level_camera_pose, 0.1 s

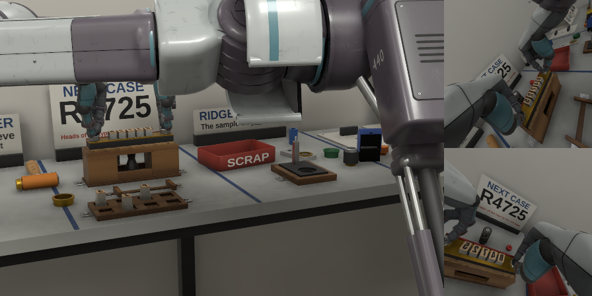R -135 313 1524, -2 100 5, -17 -5 98, 0, tips 19 47 150, 26 70 153, 9 54 85. L -293 313 1461, 2 100 7, -25 7 -96, 0, tips 23 -46 151, 25 -71 153, 9 -55 84. Base. Camera 1240, 0 24 97, 100 1 0
R466578631498600505483495598000t500500500i500500500m500500500 L427578615502600507475507404000t500500500i500500500m500500500 B500500500

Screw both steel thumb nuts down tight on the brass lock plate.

R466578631498600505467495594019t505482503i496516502m500500506 L426578615501600507492507401018t498516503i498485502m500500508
